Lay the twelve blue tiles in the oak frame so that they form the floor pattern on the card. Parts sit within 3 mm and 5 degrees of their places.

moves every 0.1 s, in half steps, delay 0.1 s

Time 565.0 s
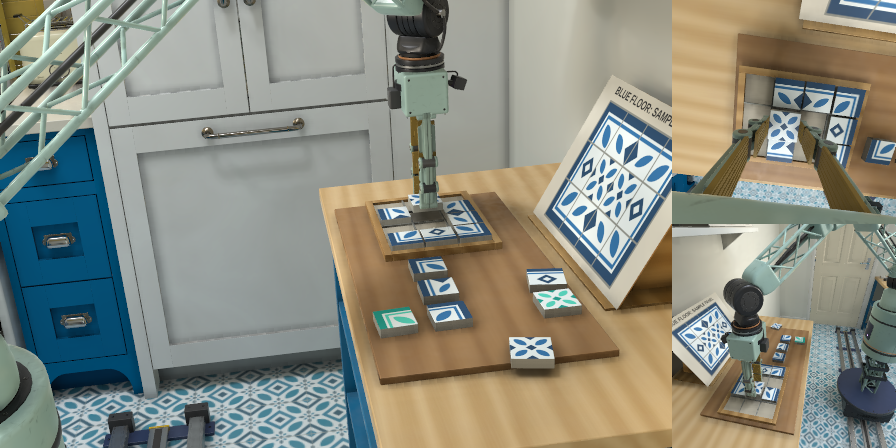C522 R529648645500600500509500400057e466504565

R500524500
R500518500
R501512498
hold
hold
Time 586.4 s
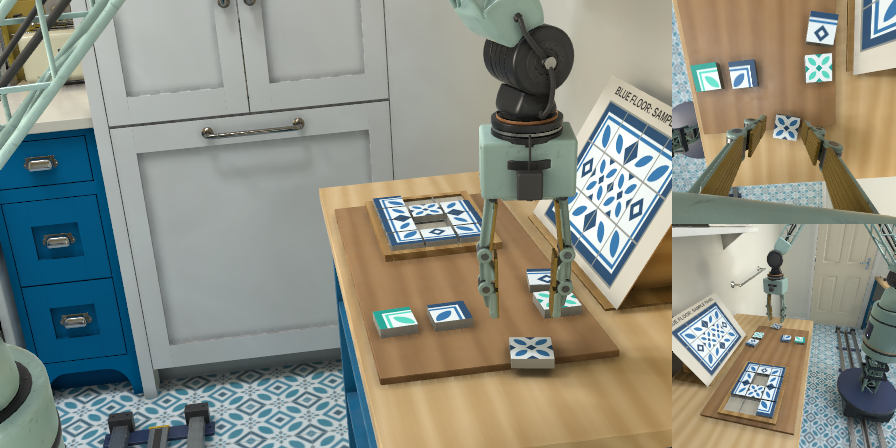C522 R552643516499600502599501488069e483466491

R506526487
R501522496
R500514500
hold
hold
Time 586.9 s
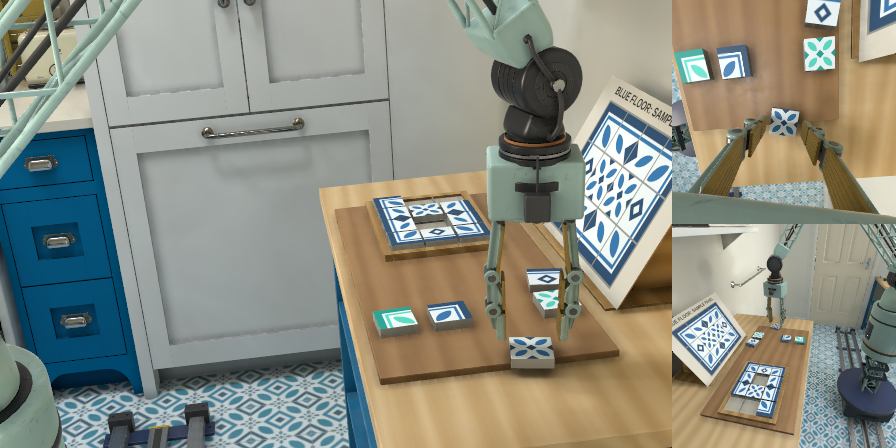C522 R553649513499600500599501487069e487470490

R500508500
R500516500
R500522500
R500522500
R500518500
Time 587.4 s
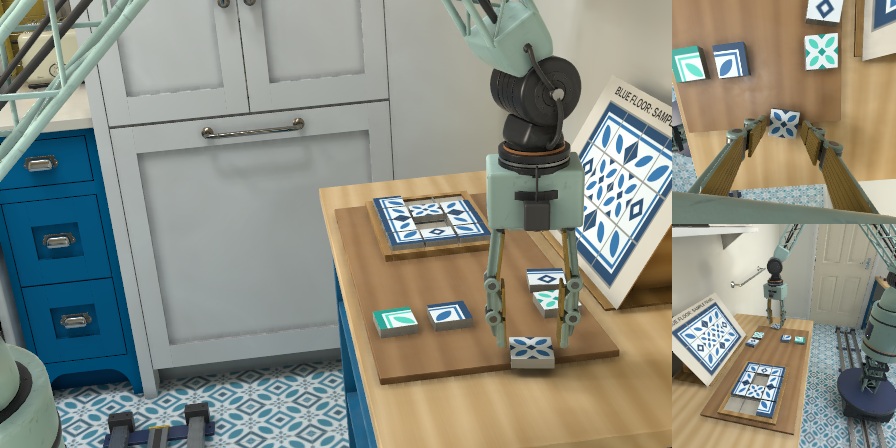C522 R553652513500600500599500487069e488471491

R500512500
hold
R500502500
hold
R500500500501500498484
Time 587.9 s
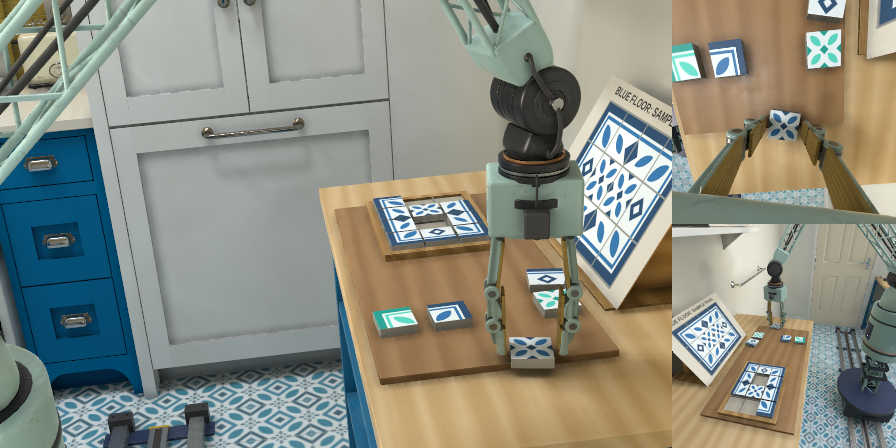C522 R553655513500600500599500487069e490473492

hold
hold
hold
hold
R500500500499500502495
R500494500
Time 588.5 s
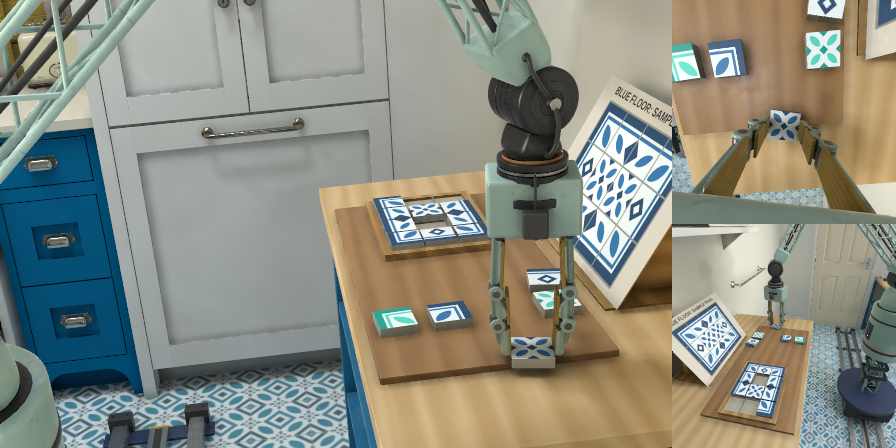C522 R553655513500600500599500487057e490473492

R500484500
R499468504
R497454511
R493450531
R490454562500496500500
